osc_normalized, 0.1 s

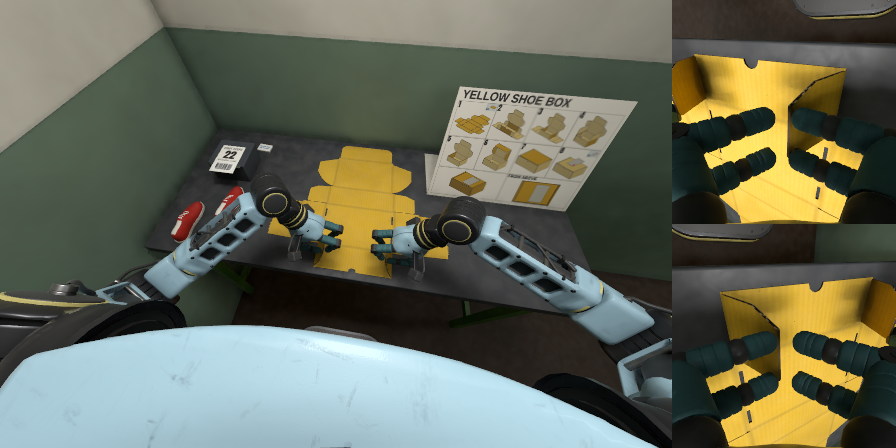R 354 -71 54, 0 47 -88, 0 88 47, 10, tips 19 -12 110, 19 14 109, -19 14 109, -19 -12 109. L 354 71 54, 0 -47 -88, 0 88 -47, 10, tips 19 13 109, 19 -14 109, -19 -14 109, -19 11 108. Base. Camera 117 10 588, 50 8 -86, 16 -99 0

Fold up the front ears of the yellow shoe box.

[0.003, 0.027, -0.041, 0.025, -0.003, 0.001, 0.76, 0.000, -0.010, 0.001, 0.000, 0.000, 0.000, 0.000, 0.000, 0.000, 0.000, 0.000, 0.000, -0.001, -0.029, -0.040, -0.032, 0.003, -0.001, 0.76, 0.000, 0.000, 0.000, 0.000, 0.000, 0.000, 0.000, 0.000, 0.000, 0.000, 0.000, 0.000, 0.000, 0.000, 0.000]
